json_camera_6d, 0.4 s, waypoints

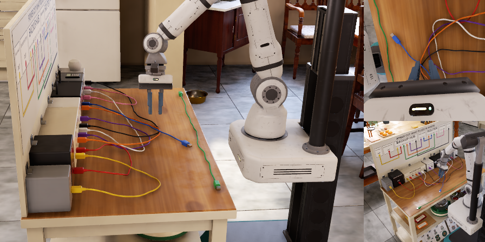R -90 -35 1743, -1 99 11, -99 0 -10, 22. Base. Camera 1471, 3 -93 -37
{"arm": {"position": [-0.090, -0.035, 1.743], "rotation": [0.104, 0.114, -0.988, -0.995, -0.001, -0.105], "gripper": 0.022}, "base": [0.000, 0.000, 0.000]}

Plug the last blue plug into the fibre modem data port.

{"arm": {"position": [-0.024, -0.009, 1.704], "rotation": [0.459, 0.090, -0.884, -0.884, 0.139, -0.446], "gripper": 0.022}, "base": [0.000, 0.000, 0.000]}
